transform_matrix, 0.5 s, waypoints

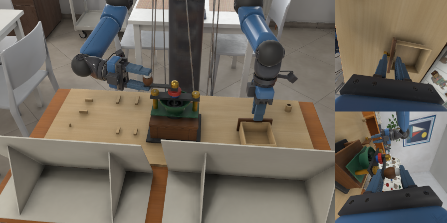R 524 -93 208, 26 97 -2, 0 2 100, 46. L 513 263 87, 0 0 -100, 100 5 0, 24. Base. Camera 1393 53 787, -78 -7 -63, -9 100 0
right matrix: -0.966 0.002 0.258 0.524 0.258 0.025 0.966 -0.093 -0.005 1.000 -0.024 0.208; gripper: 0.046
left matrix: -0.051 0.999 -0.003 0.513 0.999 0.051 0.003 0.263 0.003 -0.003 -1.000 0.087; gripper: 0.024
base: 0.000 0.000 0.000

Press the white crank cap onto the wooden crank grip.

right matrix: -0.966 0.001 0.259 0.524 0.259 0.022 0.966 -0.095 -0.005 1.000 -0.022 0.206; gripper: 0.068
left matrix: -0.051 0.999 0.004 0.513 0.999 0.051 0.002 0.261 0.001 0.004 -1.000 0.069; gripper: 0.000
